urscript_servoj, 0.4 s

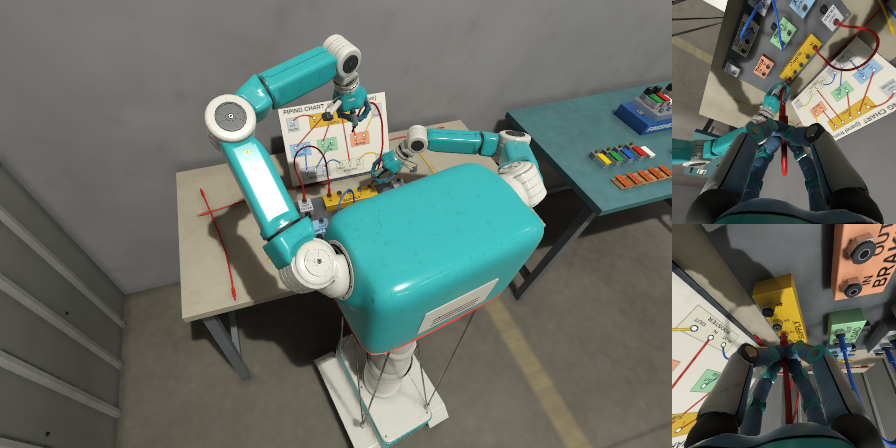R joints 46 55 -55 109 71 -56 -52, 469 -163 122, 27 49 -83, -38 85 37, 5, tips 0 -8 121, 9 0 122, 0 10 122, -9 0 122. L joints 119 39 -75 91 118 -78 -29, 402 -23 459, 14 -28 -95, 35 91 -22, 1, tips 0 2 120, 6 0 122, 0 -13 121, -12 0 121. Torso joints 553. Base. Camera -328 397 1075, 55 -28 -79, -44 -90 1
servoj([0.8035, 0.9555, -0.9584, 1.8978, 1.2319, -0.9731, -0.9089]) # right
rq_move(246) # right
set_thumb([0.000, -0.008, 0.121]) # right
set_index([0.009, 0.000, 0.122]) # right
set_middle([0.000, 0.010, 0.122]) # right
set_ring([-0.009, 0.000, 0.122]) # right
servoj([2.0730, 0.6787, -1.3138, 1.5955, 2.0520, -1.3629, -0.5087]) # left
rq_move(253) # left
set_thumb([0.000, 0.002, 0.120]) # left
set_index([0.006, 0.000, 0.122]) # left
set_middle([0.000, -0.013, 0.121]) # left
set_ring([-0.012, 0.000, 0.121]) # left
set_torso([0.553])
set_base([0.000, 0.000, 0.0000])

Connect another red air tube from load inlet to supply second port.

servoj([0.8942, 0.8767, -0.9673, 1.9277, 1.1275, -1.1247, -0.6127]) # right
rq_move(255) # right
set_thumb([0.000, 0.015, 0.105]) # right
set_index([-0.026, 0.002, 0.090]) # right
set_middle([-0.001, -0.027, 0.088]) # right
set_ring([0.027, 0.002, 0.088]) # right
servoj([1.8620, 0.8400, -1.3825, 1.9074, 1.8398, -1.0855, -0.5096]) # left
rq_move(255) # left
set_thumb([0.000, -0.013, 0.109]) # left
set_index([-0.021, 0.000, 0.100]) # left
set_middle([0.000, 0.011, 0.105]) # left
set_ring([0.010, 0.000, 0.105]) # left
